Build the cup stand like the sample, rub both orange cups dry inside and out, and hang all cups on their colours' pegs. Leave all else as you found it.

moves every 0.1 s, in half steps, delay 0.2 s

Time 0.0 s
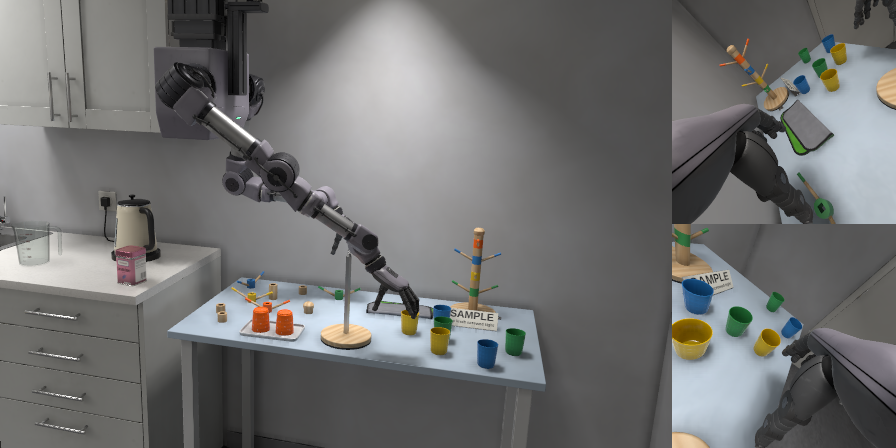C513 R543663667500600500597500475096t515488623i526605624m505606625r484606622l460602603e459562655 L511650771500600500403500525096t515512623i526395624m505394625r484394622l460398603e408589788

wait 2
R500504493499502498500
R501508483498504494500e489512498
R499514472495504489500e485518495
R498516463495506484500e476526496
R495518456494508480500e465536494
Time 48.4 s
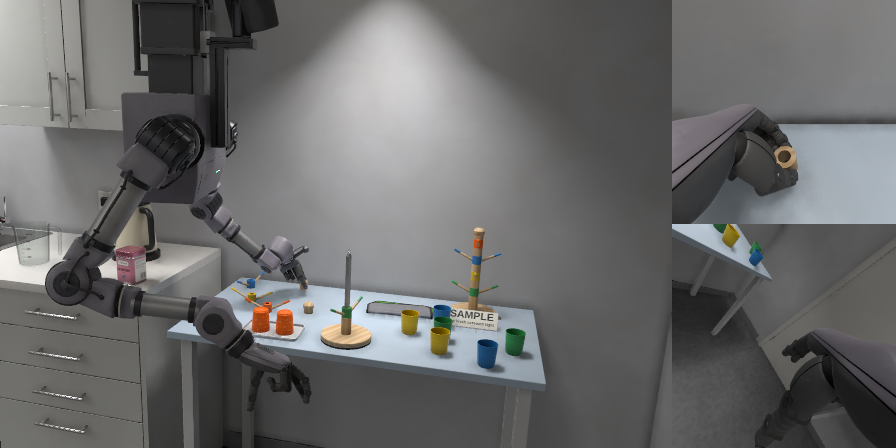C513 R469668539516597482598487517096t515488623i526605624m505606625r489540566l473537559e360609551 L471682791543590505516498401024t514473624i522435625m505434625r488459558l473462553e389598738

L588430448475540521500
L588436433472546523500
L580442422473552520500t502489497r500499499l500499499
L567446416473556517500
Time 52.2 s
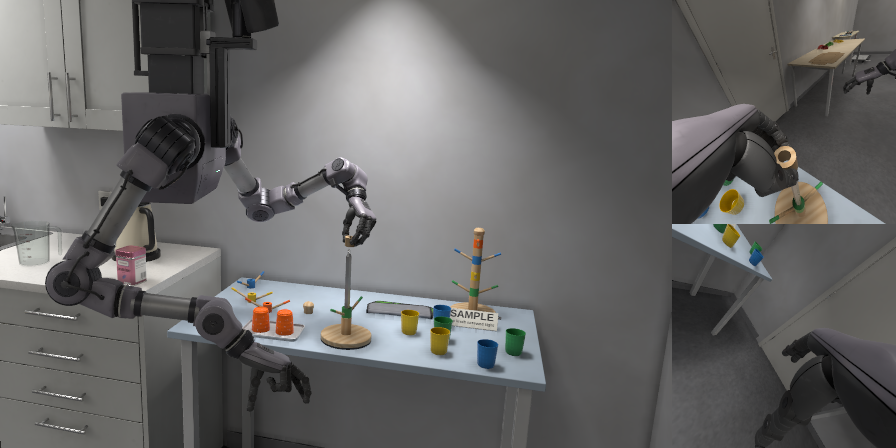C513 R469668539516597482598487517096t515488623i526605624m505606625r489540566l473537559e360609551 L508618689467590471435501576024t515473624i522435625m505434625r488457556l472460551e434601733

L500532500
L500530500
L500526500
L500520500
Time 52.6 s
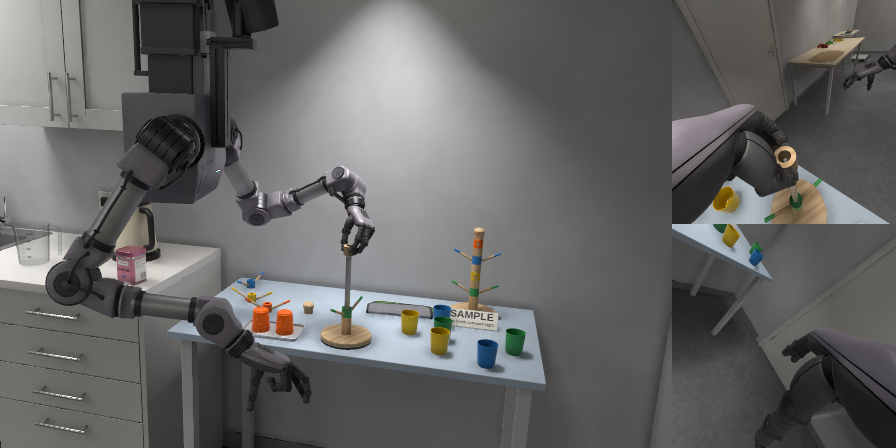C513 R469668539516597482598487517096t515488623i526605624m505606625r489540566l473537559e360609551 L508625688467590471436501576024t515473624i522435625m505434625r488457556l472460551e433604731

L500514500
hold
L500502500
hold
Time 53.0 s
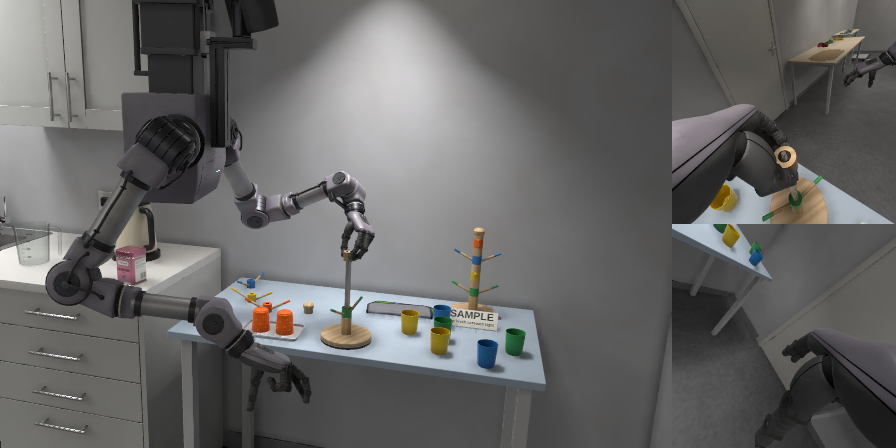C513 R469668539516597482598487517096t515488623i526605624m505606625r489540566l473537559e360609551 L508628688467590471435501576024t515473624i522435625m505434625r488457556l472460551e432605729

hold
L500528500
L500560500t501489498m500506498
L499590498
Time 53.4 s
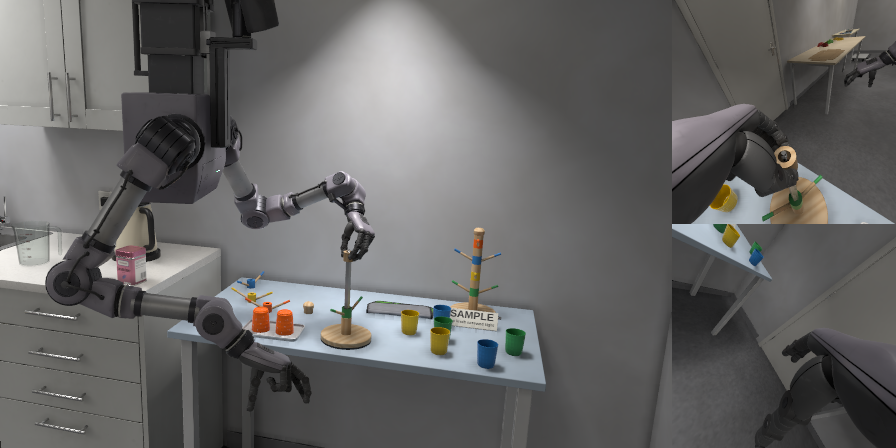C513 R469668539516597482598487517096t515488623i526605624m505606625r489540566l473537559e360609551 L509629689467590471436501576024t515473624i522435625m505434625r488457556l472460551e432606728

L500602500
L500610500
L500608500
L498590501
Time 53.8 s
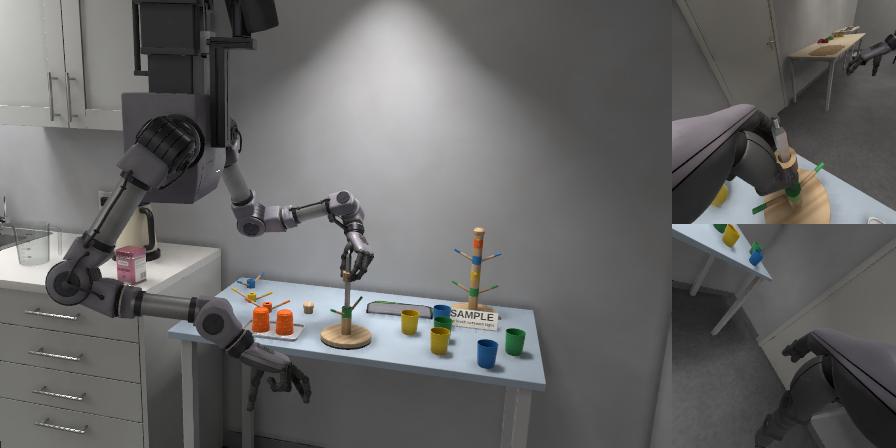C513 R469668539516597482598487517096t515488623i526605624m505606625r489540566l473537559e360609552 L508650688467590471436501576024t515473624i522435625m505434625r488457556l472460551e430612719

L500568500
L500542500
L500520500
L500508500
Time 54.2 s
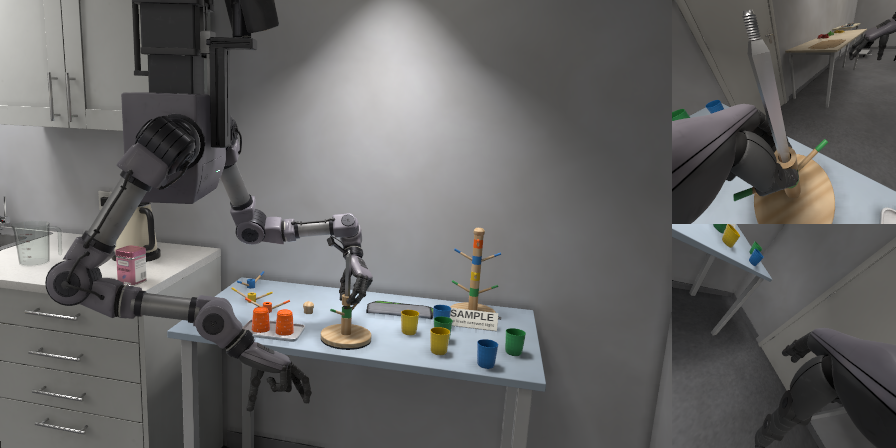C513 R469668539516597482598487517096t515488623i526605624m505606625r489540566l473537559e360609552 L508665688467590471436501576024t515473624i522435625m505434625r488457556l472460551e431614713

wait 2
Lt501491498i500505499m500504498
Lt500497500i500502500m500501500
Lt500501500i500499500m500499500
hold
Lt500501500i500499500m500499500
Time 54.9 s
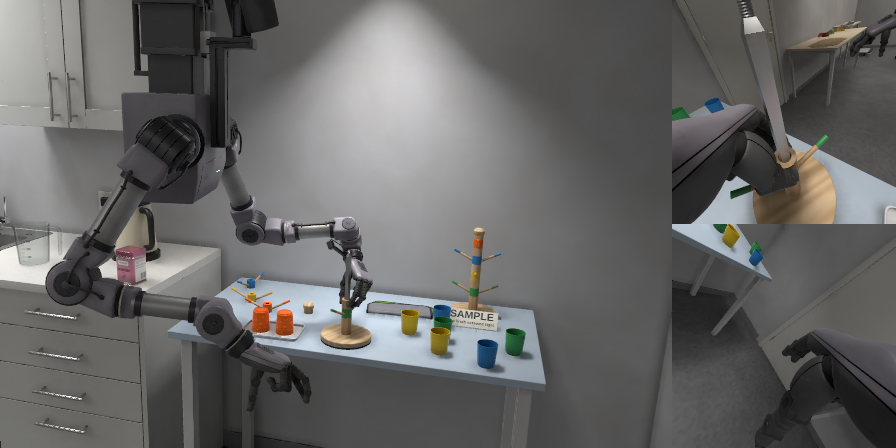C513 R469668539516597482598487517096t515488623i526605624m505606625r489540566l473537559e360609551 L508666688467590471436501576025t515474625i522435626m505434625r488457556l472460551e431615713

Li500499500m500499500
Lt500503500i500497500m500497500
Lt500506500i501492500m500493500r500501503l500501502
Lt500508500i501490500m500490500r500501505l500501504
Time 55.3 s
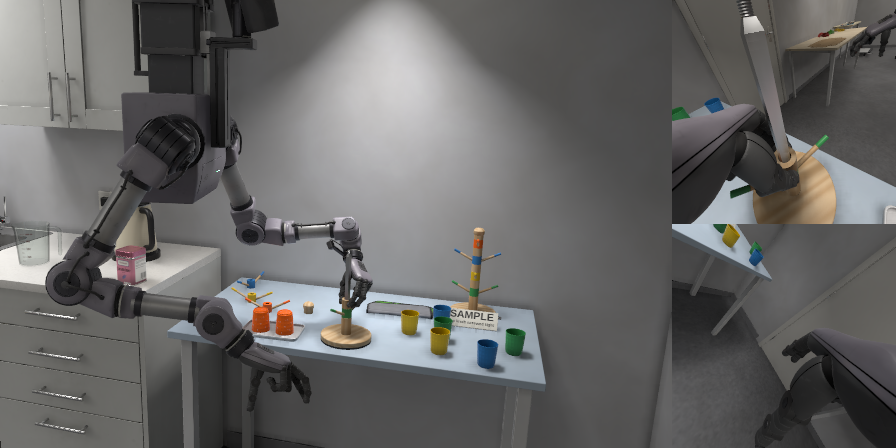C513 R469668539516597482598487517096t515488623i526605624m505606625r489540566l473537559e360609551 L508666688467590471436501576028t515476625i522434626m505432625r488457556l472460551e431615713

Lt500507500i501491500r500501505l500501504
Lr500501505l500501505
Lr500501505l500501504
Li500499500r500501504l500501504
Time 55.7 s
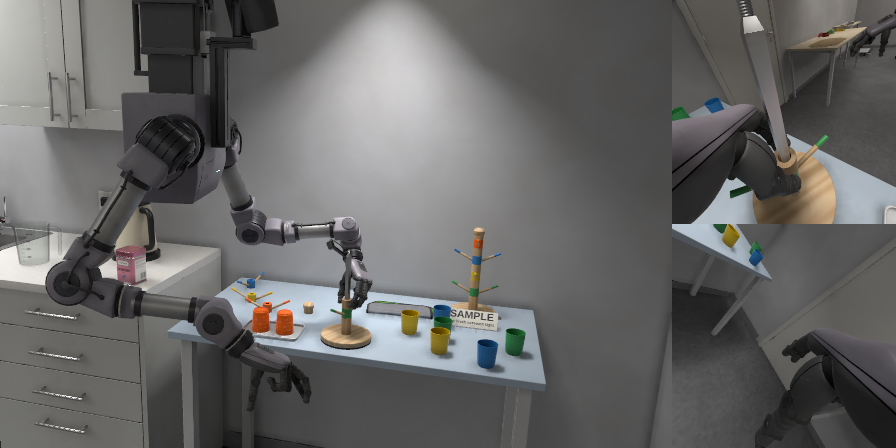C513 R469668539516597482598487517096t515488623i526605624m505606625r489540566l473537559e360609551 L508666688467590471436501576045t515483625i523423626m505423625r488458560l473461555e431615713

Lr500501503
L501498502
L511490510
L520478520500498500500
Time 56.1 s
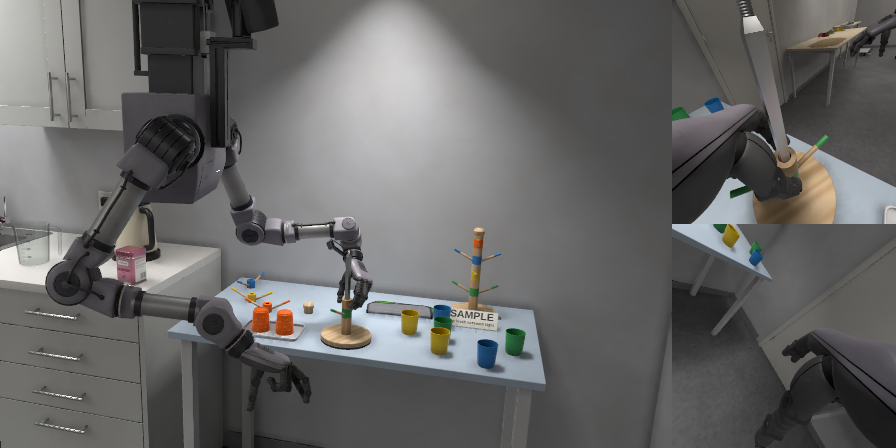C513 R469668539516597482598487517096t515488623i526605624m505606625r489540566l473537559e360609551 L508666688467590471436501576048t515485625i523422626m505422625r489460565l473462559e431615713

L527468535501492502500
L526466547504484502500
L525466560504472502500
L524472570503462505500
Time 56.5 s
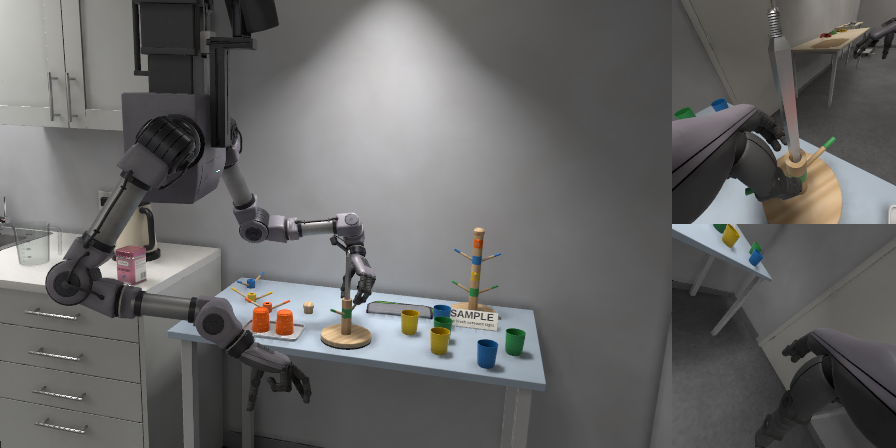C513 R469668539516597482598487517096t515488623i526605624m505606625r489540566l473537559e360609551 L512661694467590470433500574048t515485625i523422626m505422625r489460566l473462559e434612718

L522484578503454505500
L524496577503446505500
L526512566502444503500
L531522551501444502500
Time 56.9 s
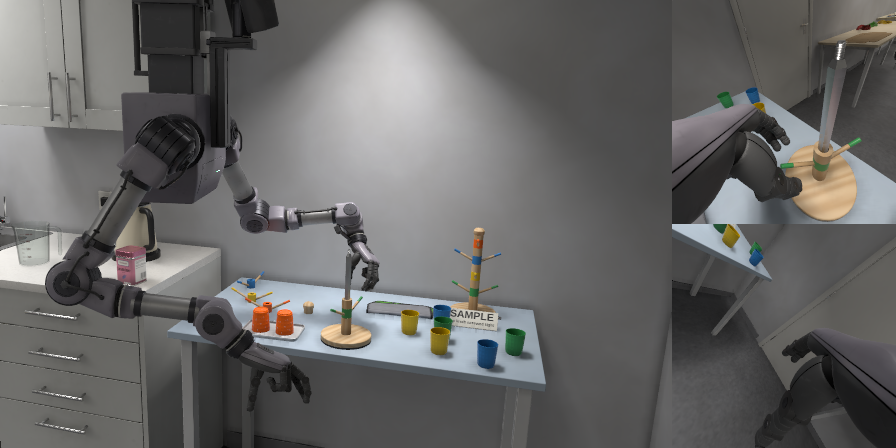C513 R469668539516597482598487517096t515488623i526605624m505606625r489540566l473537559e360609551 L518656708474590464415496552048t515485625i523422626m505422625r489460566l473462559e430606729

L532528534502450499500
L529528519501458497500
L522524505501470497500
L515516497501480497500
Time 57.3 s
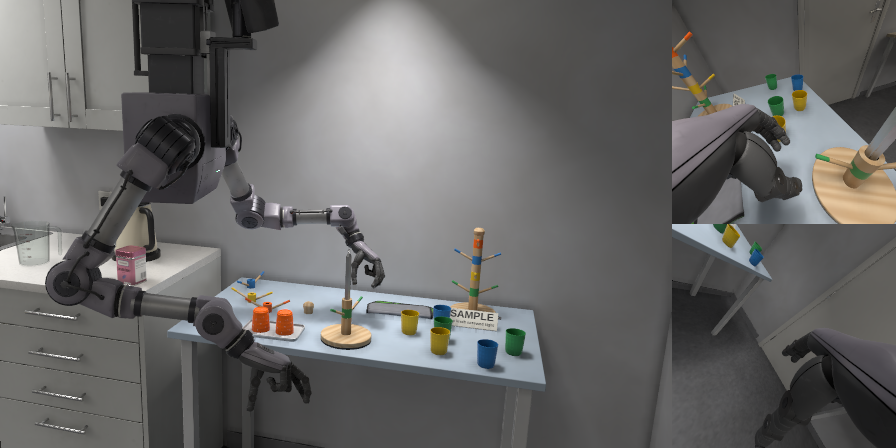C513 R469668539516597482598487517096t515488623i526605624m505606625r489540566l473537559e360609551 L525660718488590457402494517048t515485625i523422626m505422625r489460566l473462559e427607729

L509508496
hold
hold
hold
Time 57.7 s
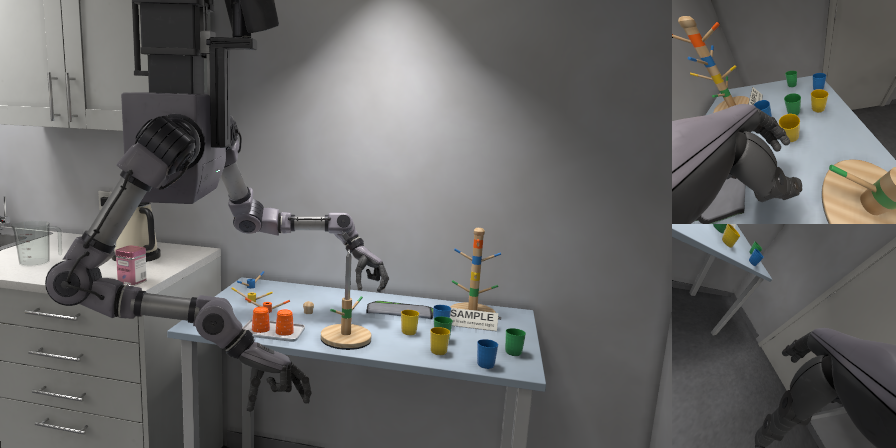C513 R469668539516597482598487517096t515488623i526605624m505606625r489540566l473537559e360609551 L528663718494590456400496505048t515485625i523422626m505422625r489460566l473462559e427609726

B500500501
B499499506
B498497516
B497494529
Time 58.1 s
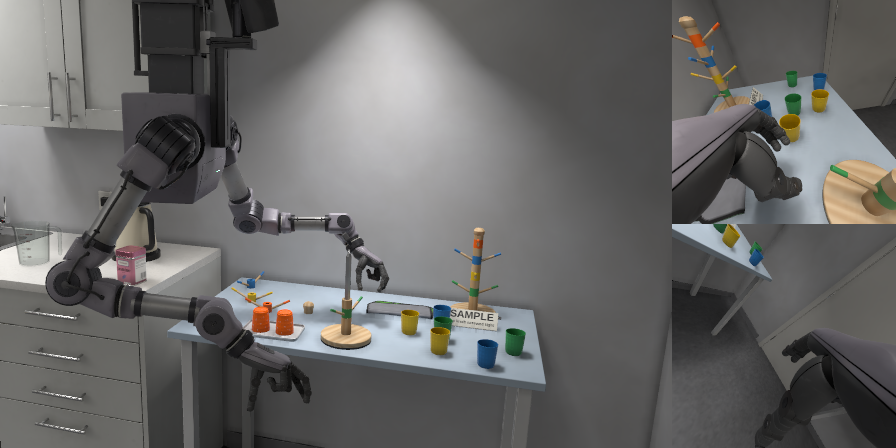C513 R470668540516597482597487518096t515488623i526605624m505606625r489540566l473537559e360609551 L527663718494590456400496504048t515485625i523422626m505422625r489460566l473462559e426609726

B496491541
B495489551
B495487561
B494486568
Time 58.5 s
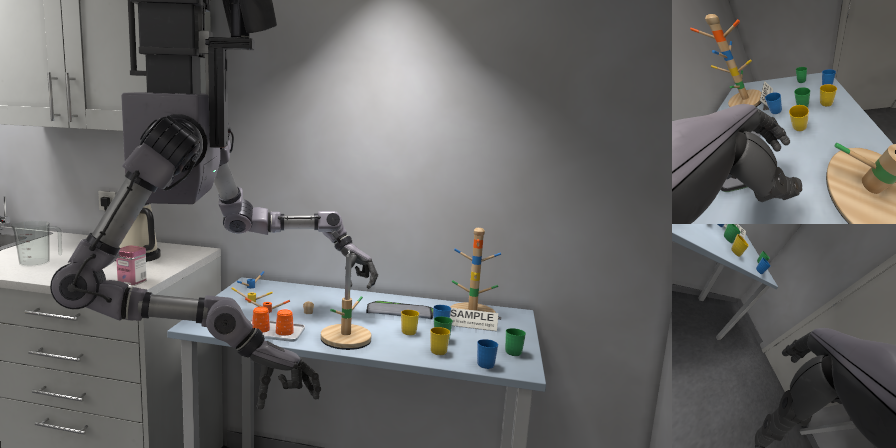C513 R477668545518597484595487528096t515488623i526605624m505606625r489540566l473537559e367609544 L515663729499590456400496494048t515485625i523422626m505422625r489460566l473462559e414609726

B493485574
B493484580
L499502498 B493483580
B493483580
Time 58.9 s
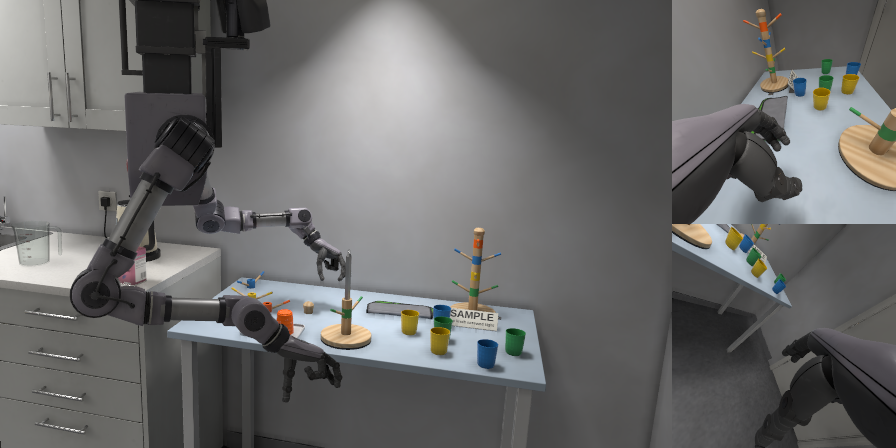C513 R489668557521597488587487548096t515488623i526605624m505606625r489540566l473537559e381609533 L487663745508590457404496473048t515485625i523422626m505422625r489460566l473462559e389609720

B493483581
B493484576
B493485570
B494486564
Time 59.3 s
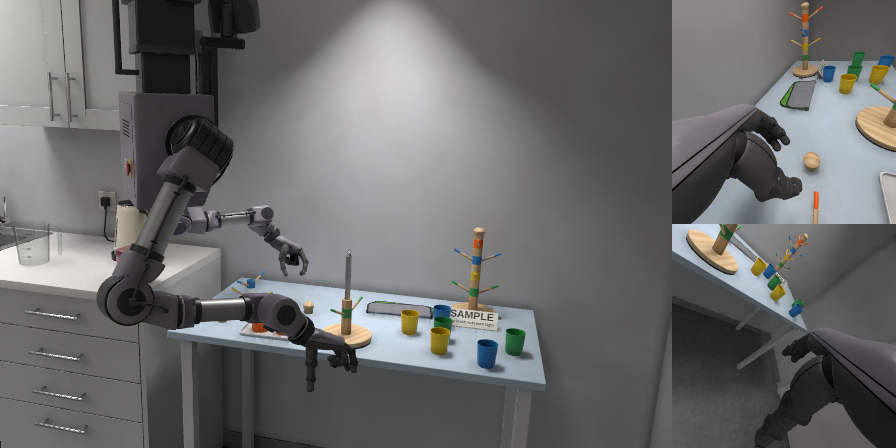C513 R500668574523597494572487568096t515488623i526605624m505606625r489540566l473537559e400609525 L451663756519590460414496449048t515485625i523422626m505422625r489460566l473462559e365609709

B495488556
B496491546
B497493534
B498496521
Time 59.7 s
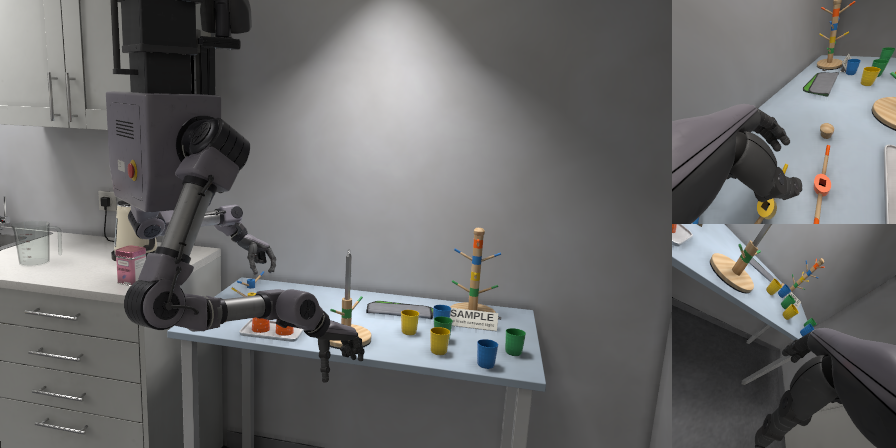C513 R505668585524597497562487578096t515488623i526605624m505606625r489540566l473537559e414609522 L430663757525590463422496438048t515485625i523422626m505422625r489460566l473462559e349609697

B499498510
hold
hold
hold
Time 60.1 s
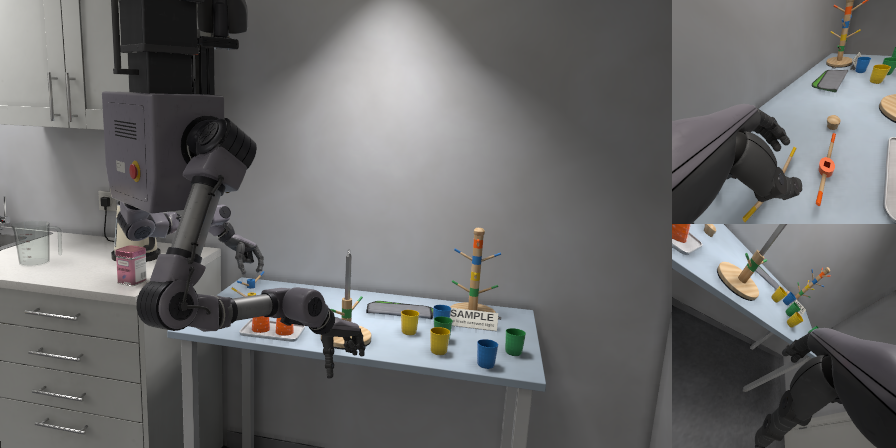C513 R505668588524597498559487580096t515488623i526605624m505606625r489540566l473537559e418609521 L424663758526590464424496435048t515485625i523422626m505422625r489460566l473462559e346609694

hold
hold
L488520515501488497500
L478538529502478496500
L470548534502472496500
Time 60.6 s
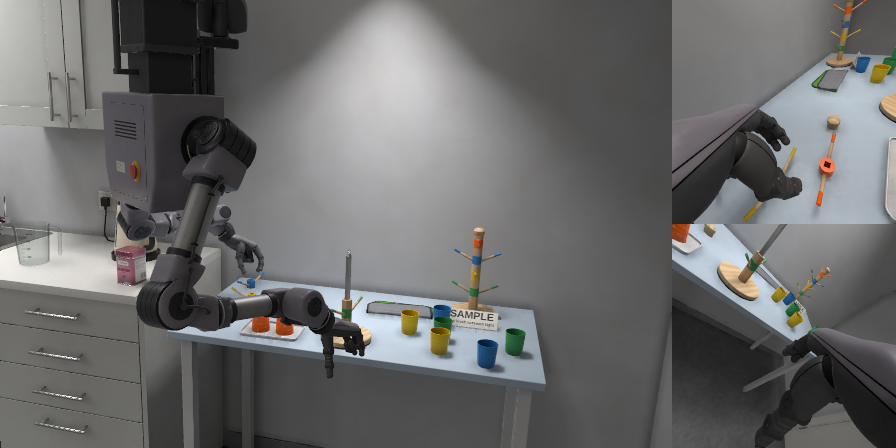C513 R505668588524597499559487580096t515488623i526605624m505606625r489540566l473537559e417609521 L425663758526590464425496434048t515485625i523422626m505422625r489460566l473462559e346609694

L474544534502472496500
L480536528502478496500
L486526519503484498500
L490514511
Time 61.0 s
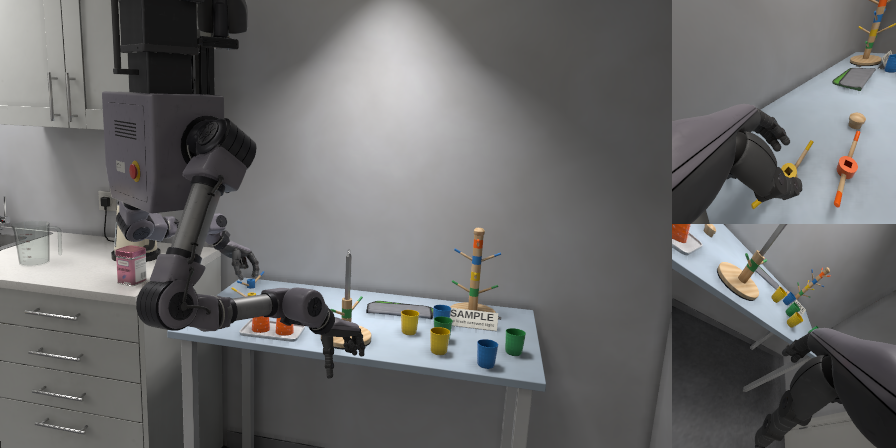C513 R505668588524597499559487580096t515488623i526605624m505606625r489540566l473537559e418609521 L419672765535589471438499421048t515485625i523422626m505422625r489460566l473462559e346610693

L495506503500496500500
hold
L500500500
hold
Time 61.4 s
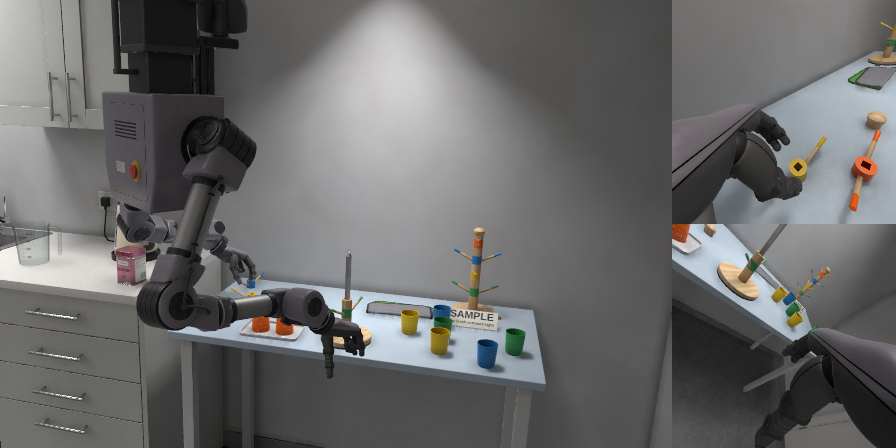C513 R505668588524597499559487580096t515488623i526605624m505606625r489540566l473537559e418609521 L418675767538589474443500418048t515485625i523422626m505422625r489460566l473462559e346610692

hold
L506514501
L513530501
L516544499
L518548498
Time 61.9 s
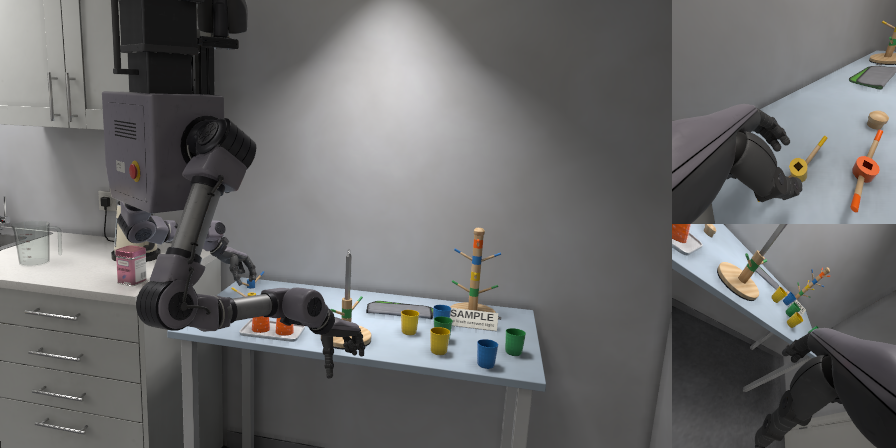C513 R505668588524597498559487580096t515488623i526605624m505606625r489540566l473537559e418609521 L419678767537589474443500418048t515485625i523422626m505422625r489460566l473462559e349611692

L515544497
L512538497
L508528497
L505516497
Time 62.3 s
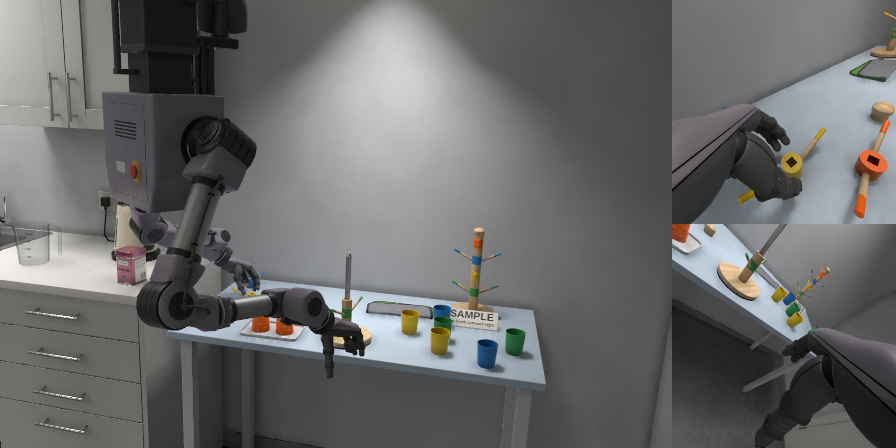C513 R505668588524597498559487580096t515488623i526605624m505606625r489540566l473537559e417609521 L422687767537589474443500418048t515485625i523422626m505422625r489460566l473462559e357612693

L502508499
hold
hold
hold
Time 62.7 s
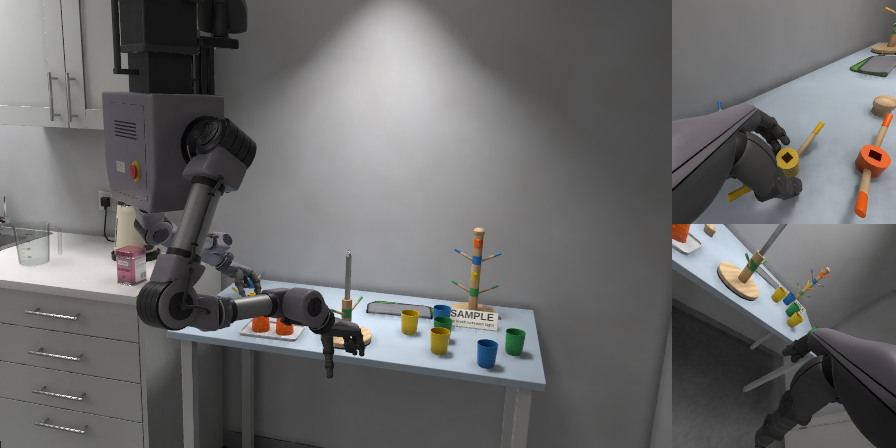C513 R505668588524597499559487580096t515488623i526605624m505606625r489540566l473537559e418609521 L423689766537589474443500418048t515485625i523422626m505422625r489460566l473462559e359612693

L500502500t500496500i500504500m500503500
Lt500494500i500505500m500505500
L502504499i500505500
L502504499t500494500i499505500m500505501
L502504499t500495500i499505500m500505501
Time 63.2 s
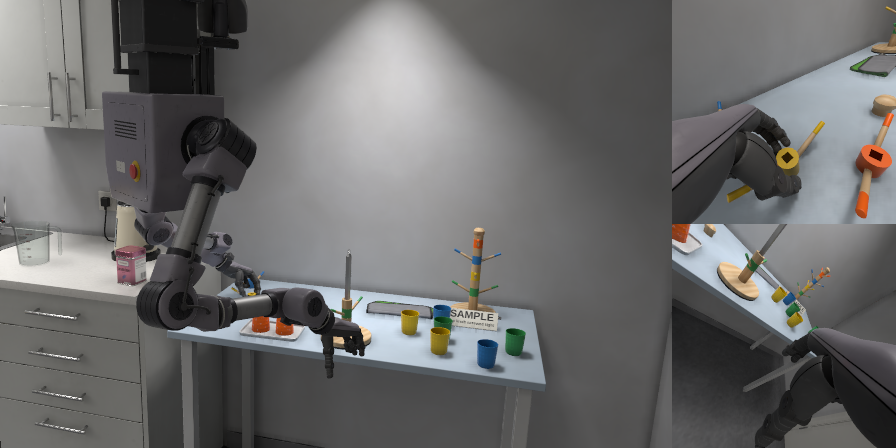C513 R505668588524597499559487580096t515488623i526605624m505606625r489540566l473537559e418609521 L423690766537589474443500418039t515480625i523426626m505426625r489460566l473462559e359612693

L500504500t500495500i499506500m500505500
L500502500t500494500i499506500m500506500
Lt500494500i499506500m500506500
Lt500499500i500501500m500503500
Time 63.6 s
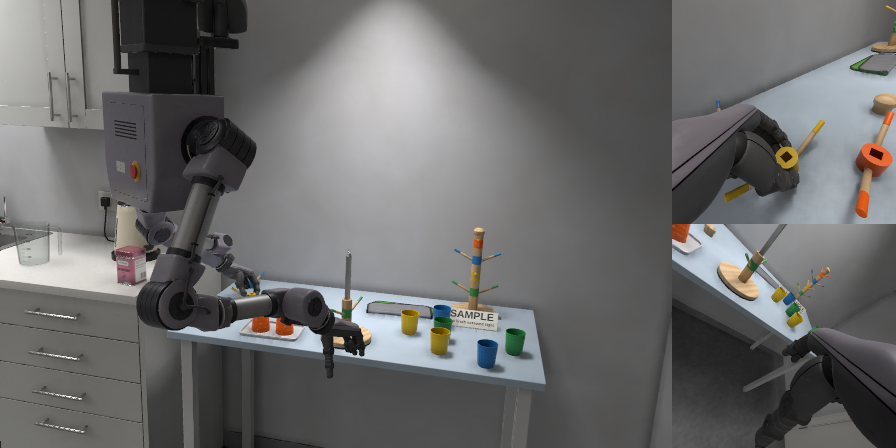C513 R505668588524597499559487580096t515488623i526605624m505606625r489540566l473537559e418609521 L423691766537589474443500418028t515475625i522432626m505431626r489460566l473462559e360612693

Lt501494498i500503499m500502498
Lt501489497i500505499m500503498r500500498l500500498
Lt502485496i499506498m500505497r500500497
Ll500500497
